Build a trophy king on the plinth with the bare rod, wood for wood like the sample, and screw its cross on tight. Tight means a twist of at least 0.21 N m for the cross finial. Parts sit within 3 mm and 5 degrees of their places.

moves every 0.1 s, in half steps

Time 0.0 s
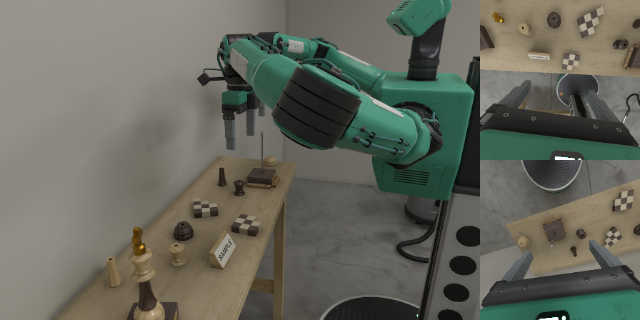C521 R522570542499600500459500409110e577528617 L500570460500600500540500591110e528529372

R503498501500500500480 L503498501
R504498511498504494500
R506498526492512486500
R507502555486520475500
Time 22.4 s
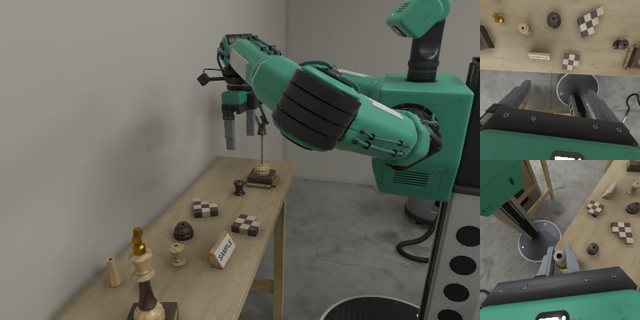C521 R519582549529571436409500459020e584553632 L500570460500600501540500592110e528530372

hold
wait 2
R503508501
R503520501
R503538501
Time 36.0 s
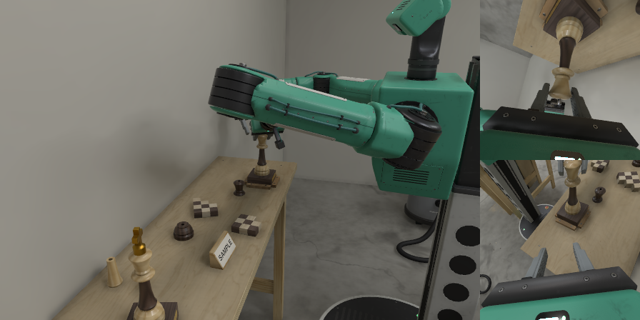C521 R512605600528571435409500460050e590564637 L517597558484563576402500479040e499534432

L502502499500500500500
hold
L504502499500500500528
hold
L502500499
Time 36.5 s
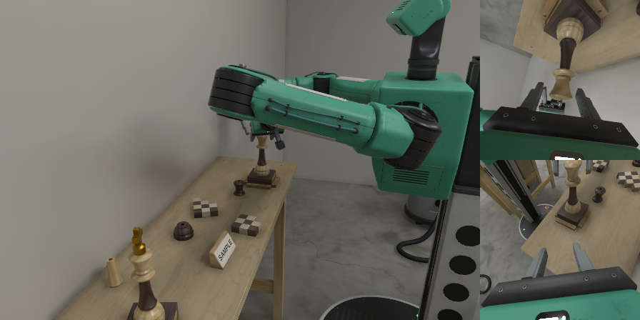C521 R512605600528571435409500460050e590564637 L517598558484563576402500479069e499534432

hold
L502496495
L503490481
L507478463500498500500
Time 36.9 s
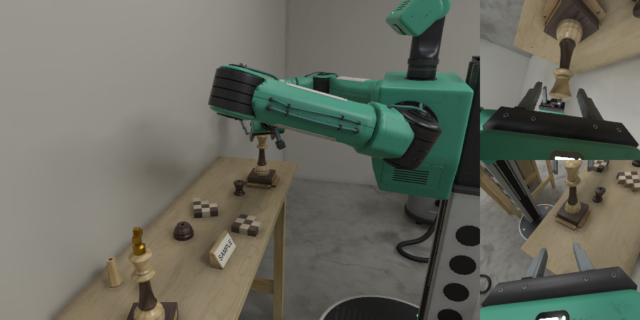C521 R512605600528571435409500460050e590564637 L517597555484563576402500479068e499534430

L511462435498490501500
L508452413496478500500
L490460399490454496500
L467474395484428493500e526452468
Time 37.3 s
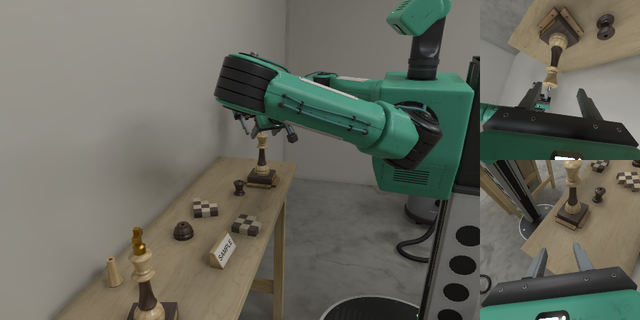C521 R512605600528571435409500460050e590564637 L516589537468567567410500456068e503527417

L450486391483416490500
L444496387484412487500
L438504378486412486500
L435506375488412486500e514486471
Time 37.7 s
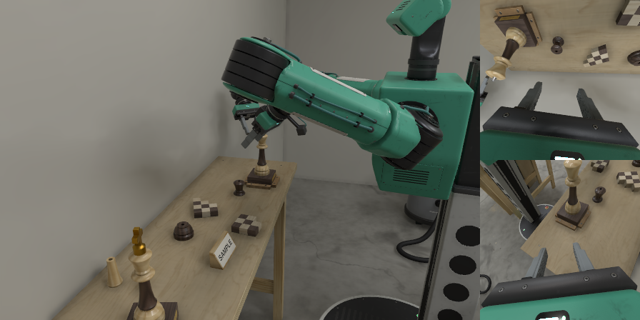C521 R512605600528571435409500460050e590564637 L504588512444577530453501412068e508521412

L434510373491410482500e513496467
L437512374494410481500e510508461
L438516376497412482500e508518456
L436518379499412481500e509524451
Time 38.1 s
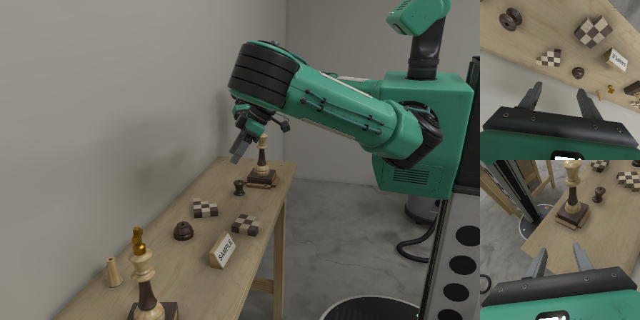C521 R512605600528571435409500460050e590564637 L491592486448585493515501401068e511522402

L439518380503412481500e510530451
L440520382506412483500e513536445
L439522385509412486500e513538447
L440524388512412487500e514540449
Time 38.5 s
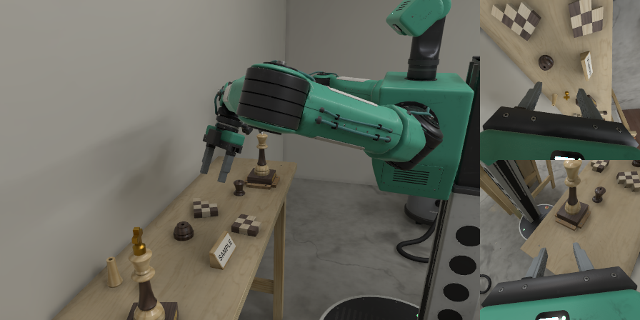C521 R512605600528571435409500460050e590564637 L479596465469591474566501425068e514529389

L439526391513414488500e516536453
L441528395516414491500
L440528399517414495500
L440528403518414497500
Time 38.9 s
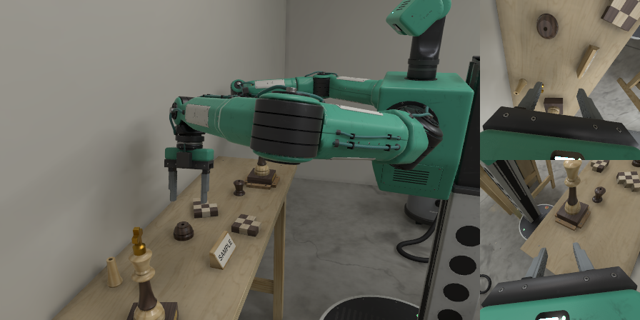C521 R512605600528571435409500460050e590564637 L466602442494596473598500479068e519538378

L439530408517414500500e513530473
L442532413517414504500e513522478
L444534419516414509500e509532479
L446536425517416510500e510544477
